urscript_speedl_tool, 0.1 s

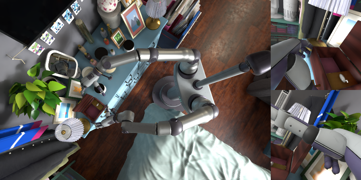R -330 970 117, -39 76 -52, -62 -64 -45, 20, tips 136 22 46, 26 88 138, 5 28 83, -11 24 77. L -257 1061 -36, -60 65 47, 60 -2 80, 106, tips 16 26 128, 30 -129 129, 6 -126 130, -18 -123 130. Camera 1096, 0 99 13, 100 0 0

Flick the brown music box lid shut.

speedl(in_tool([0.115, -0.008, -0.011, 0.03, -0.04, -0.29]), a=5) # right
rq_move(208) # right
set_thumb([0.000, 0.000, 0.000]) # right
set_index([0.000, 0.000, 0.000]) # right
set_middle([0.000, 0.000, 0.000]) # right
set_ring([0.000, 0.000, 0.000]) # right
speedl(in_tool([0.000, 0.000, 0.000, 0.00, 0.00, 0.00]), a=5) # left
rq_move(0) # left
set_thumb([0.000, 0.000, 0.000]) # left
set_index([0.000, 0.000, 0.000]) # left
set_middle([0.000, 0.000, 0.000]) # left
set_ring([0.000, 0.000, 0.000]) # left
